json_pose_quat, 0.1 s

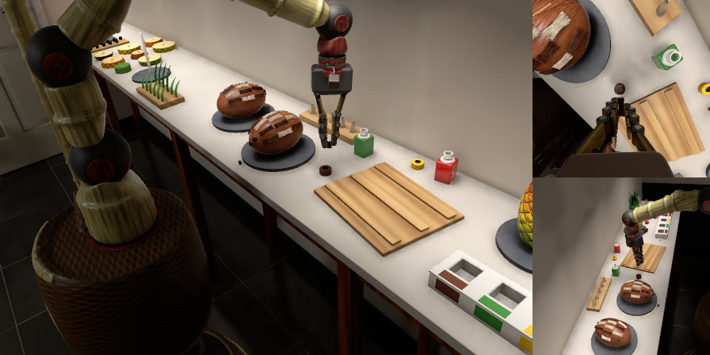R 556 -91 963, -11 -6 -99, 89 -45 -7, 11. Base. Camera 40 -921 1510, 31 77 -55, 89 -44 -11
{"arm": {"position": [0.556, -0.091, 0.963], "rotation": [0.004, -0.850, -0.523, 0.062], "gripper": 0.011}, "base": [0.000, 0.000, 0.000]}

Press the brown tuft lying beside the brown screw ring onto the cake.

{"arm": {"position": [0.557, -0.063, 0.974], "rotation": [0.007, -0.886, -0.457, 0.079], "gripper": 0.008}}
